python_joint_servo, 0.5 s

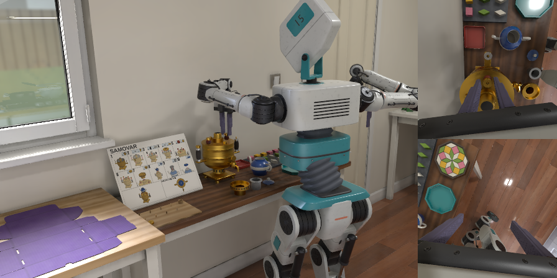R joints 137 100 -103 143 -67 115 -73, 221 -360 299, 0 0 -100, -85 -53 0, 128. L joints 101 27 -100 70 101 -89 158, 567 179 242, 0 0 -100, -90 -44 0, 34. Torso joints 357. Base. Camera -1276 957 730, 91 -33 -25, -35 -93 -4
right.servo_j([2.384, 1.747, -1.804, 2.491, -1.174, 2.008, -1.278])
right.gripper.move(0.128)
left.servo_j([1.767, 0.470, -1.747, 1.218, 1.763, -1.553, 2.760])
left.gripper.move(0.034)
torso.move(0.357)
base.move(0.000, 0.000, 0.000)

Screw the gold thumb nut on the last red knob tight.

left.servo_j([1.766, 0.470, -1.747, 1.218, 1.762, -1.553, 2.758])
left.gripper.move(0.000)
